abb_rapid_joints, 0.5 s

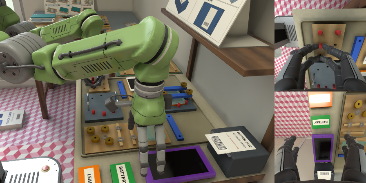R joints 28 13 61 38 123 144 5, 530 -438 120, 1 0 -100, 0 100 0, 126, tips 18 -74 147, 18 74 147, -18 74 147, -18 -74 147. L joints -26 -15 54 73 120 148 -36, 430 26 34, 0 0 -100, 100 -4 0, 6, tips 18 12 145, 18 -11 144, -18 -6 142, -18 5 142. Torso joints 688. Base. Camera 409 -824 512, 21 83 -52, 98 -21 5
T_ROB_R: MoveAbsJ [28.2,12.8,60.8,37.8,123.0,144.3,4.7], vmax, fine, tool0;
T_ROB_R: g_MoveTo 126.1;
T_ROB_R: Set_thumb [18.4,-73.8,146.7];
T_ROB_R: Set_index [18.4,73.7,146.7];
T_ROB_R: Set_middle [-18.4,73.7,146.7];
T_ROB_R: Set_ring [-18.4,-73.7,146.7];
T_ROB_L: MoveAbsJ [-26.1,-14.7,54.2,73.1,119.7,148.1,-36.2], vmax, fine, tool0;
T_ROB_L: g_MoveTo 6.2;
T_ROB_L: Set_thumb [18.0,11.6,145.2];
T_ROB_L: Set_index [18.4,-10.6,144.4];
T_ROB_L: Set_middle [-18.4,-5.6,142.3];
T_ROB_L: Set_ring [-18.4,5.3,142.3];
Set_torso [687.8];
Set_base [0.0,0.0,0.0];

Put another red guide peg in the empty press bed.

T_ROB_R: Set_middle [-18.4,73.6,146.7];
T_ROB_L: MoveAbsJ [-26.4,-16.0,59.4,71.0,116.1,152.4,-39.5], vmax, fine, tool0;
T_ROB_L: g_MoveTo 0.0;
T_ROB_L: Set_thumb [18.0,-3.1,138.3];
T_ROB_L: Set_index [18.4,9.4,135.4];
T_ROB_L: Set_middle [-18.4,9.1,135.6];
T_ROB_L: Set_ring [-18.4,-8.3,135.7];
